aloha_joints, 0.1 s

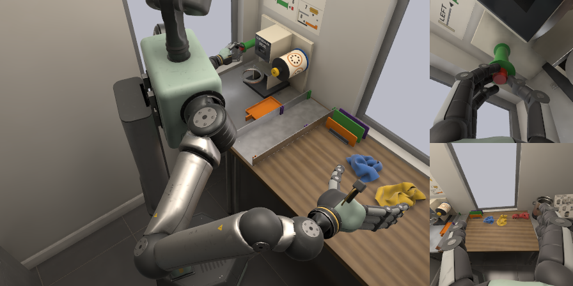R joints 110 136 -67 118 -58 41 171, 321 -552 673, 90 32 -29, 33 -94 -3, 126, tips 0 -75 145, 23 74 147, 0 74 147, -23 74 147. L joints -10 47 -12 60 33 14 94, 530 713 211, 92 38 -3, 16 -47 -87, 22, tips 0 18 145, 23 -10 145, 0 -21 147, -23 -10 145. Torso joints 941. Base. Camera -100 -846 1317, 18 64 -75, 95 -32 -4
[-0.179, 0.826, -0.202, 1.048, 0.582, 0.248, 1.637, 0.17, 0.000, 0.018, 0.145, 0.023, -0.010, 0.145, 0.000, -0.021, 0.147, -0.023, -0.010, 0.145, 1.915, 2.380, -1.169, 2.067, -1.019, 0.714, 2.991, 1.00, 0.000, -0.075, 0.145, 0.023, 0.074, 0.147, 0.000, 0.074, 0.147, -0.023, 0.074, 0.147, 0.941, 0.000, 0.000, 0.000]

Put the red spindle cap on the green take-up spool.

[-0.120, 0.818, -0.214, 1.002, 0.549, 0.259, 1.625, 0.05, 0.000, 0.009, 0.142, 0.023, -0.010, 0.145, 0.000, -0.006, 0.141, -0.023, -0.010, 0.145, 1.915, 2.381, -1.169, 2.067, -1.019, 0.715, 2.990, 1.00, 0.000, -0.075, 0.145, 0.023, 0.074, 0.147, 0.000, 0.074, 0.147, -0.023, 0.074, 0.147, 0.941, 0.000, 0.000, 0.000]
